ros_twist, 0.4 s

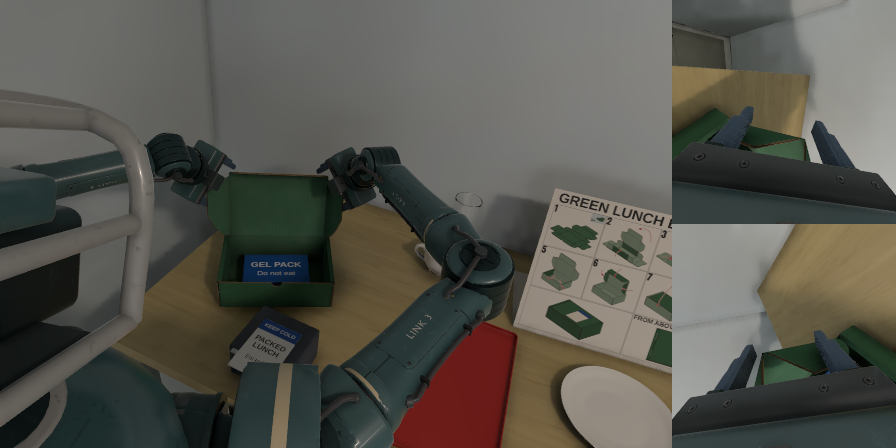R 686 -274 189, 65 34 -68, -48 -51 -71, 81. L 674 -33 188, 71 -22 -67, 55 -42 72, 81. Base. Camera -162 -225 719, 80 -6 -59, -1 -100 9

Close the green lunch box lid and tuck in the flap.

right_twist: {linear: {x: -0.050, y: 0.016, z: 0.004}, angular: {x: 0.01, y: 0.01, z: -0.02}}
right_gripper: {position: 0.081}
left_twist: {linear: {x: -0.062, y: -0.052, z: 0.006}, angular: {x: -0.03, y: 0.00, z: 0.00}}
left_gripper: {position: 0.081}
cmd_vel: {linear: {x: 0.000, y: 0.000}, angular: {z: 0.000}}
